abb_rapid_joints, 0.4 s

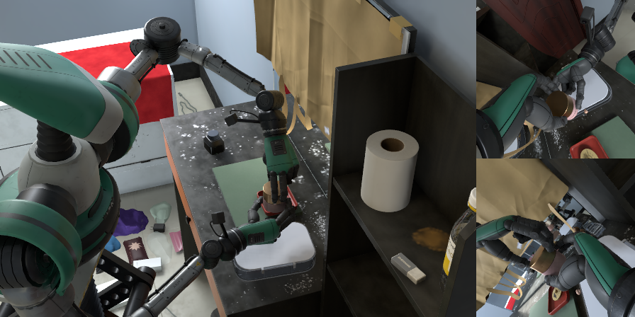R joints 20 0 -56 89 -58 -14 158, 451 248 137, 17 99 1, 99 -17 0, 53, tips 14 13 124, 24 80 125, 6 81 126, -10 43 56, -22 42 51. L joints -39 108 36 109 129 -50 -56, 452 257 175, 0 1 -100, -33 95 1, 52, tips 15 -13 125, 24 -80 126, 5 -80 126, -10 -43 56, -22 -42 51. Torso joints 239. Camera 560 -886 1181, -13 77 -62, 99 14 -4
T_ROB_R: MoveAbsJ [20.1,0.0,-55.8,88.9,-57.8,-13.9,157.5], vmax, fine, tool0;
T_ROB_R: g_MoveTo 52.7;
T_ROB_R: Set_thumb [14.1,12.8,124.1];
T_ROB_R: Set_index [24.1,80.4,125.5];
T_ROB_R: Set_middle [6.3,80.7,125.5];
T_ROB_R: Set_ring [-10.2,43.1,55.9];
T_ROB_R: Set_little [-21.8,41.6,50.9];
T_ROB_L: MoveAbsJ [-39.2,108.2,36.2,109.2,128.6,-49.7,-55.5], vmax, fine, tool0;
T_ROB_L: g_MoveTo 51.7;
T_ROB_L: Set_thumb [15.2,-13.0,124.5];
T_ROB_L: Set_index [24.0,-79.7,125.6];
T_ROB_L: Set_middle [5.4,-79.8,125.6];
T_ROB_L: Set_ring [-10.0,-43.0,56.0];
T_ROB_L: Set_little [-21.7,-41.6,51.3];
Set_torso [238.7];

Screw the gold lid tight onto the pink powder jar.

T_ROB_R: MoveAbsJ [20.2,0.0,-55.9,88.8,-57.4,-13.9,157.6], vmax, fine, tool0;
T_ROB_R: g_MoveTo 37.8;
T_ROB_R: Set_thumb [20.1,53.8,112.1];
T_ROB_R: Set_index [21.5,59.0,121.0];
T_ROB_R: Set_middle [5.9,63.0,121.1];
T_ROB_R: Set_ring [-10.4,43.4,55.8];
T_ROB_R: Set_little [-21.4,41.6,50.8];
T_ROB_L: MoveAbsJ [-46.8,114.4,42.2,100.8,139.2,-60.4,-77.8], vmax, fine, tool0;
T_ROB_L: g_MoveTo 36.9;
T_ROB_L: Set_thumb [17.8,-52.9,113.3];
T_ROB_L: Set_index [21.6,-58.5,121.9];
T_ROB_L: Set_middle [5.2,-58.4,119.1];
T_ROB_L: Set_ring [-10.1,-43.3,55.8];
T_ROB_L: Set_little [-21.0,-40.9,52.1];
